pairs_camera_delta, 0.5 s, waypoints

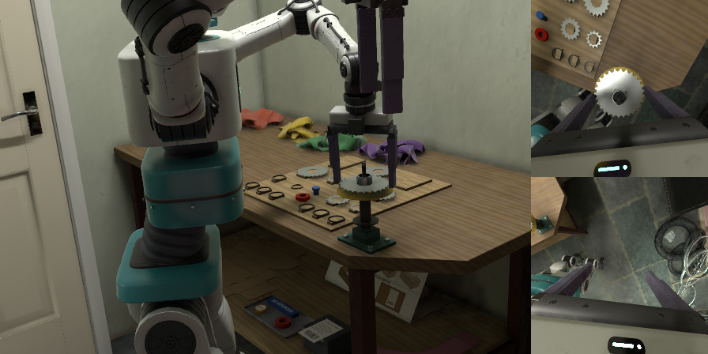R 155 -113 895, 8 95 32, 6 31 -95, 128. L 222 5 1484, 11 91 39, 91 7 -41, 116. Base. Camera 650, -8 -94 -32

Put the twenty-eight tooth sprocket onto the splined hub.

R: position x=+0 y=+0 z=+0 | L: position x=+1 y=+9 z=+3 grip=+10 | base forward=+0 left=+0 turn_left=+0.0
